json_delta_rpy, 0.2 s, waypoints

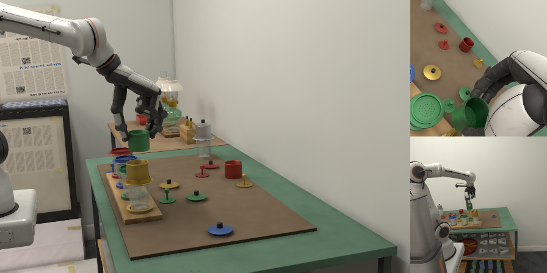R 489 -123 1008, 0 -1 -100, 95 32 0, 50, tips 22 29 177, 34 100 178, 9 101 178, -15 61 79, -31 59 72. Base. Camera 307 -1441 1270, 26 94 -21, 96 -28 -3

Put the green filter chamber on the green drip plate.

{"arm": {"position": {"x": -16.7, "y": 64.7, "z": -43.4}, "rotation": {"roll": 1.0, "pitch": 0.4, "yaw": 12.3}, "grip": 0.26, "thumb": {"thumb_x": 0.9, "thumb_y": 9.1, "thumb_z": -1.9}, "index": {"index_x": -0.3, "index_y": -5.5, "index_z": -0.8}, "middle": {"middle_x": -0.1, "middle_y": -5.5, "middle_z": -1.4}, "ring": {"ring_x": -0.4, "ring_y": 0.5, "ring_z": -0.4}, "little": {"little_x": 0.7, "little_y": -0.1, "little_z": 0.0}}, "base": {"forward": -0.2, "left": -0.2, "turn_left": 0.0}}
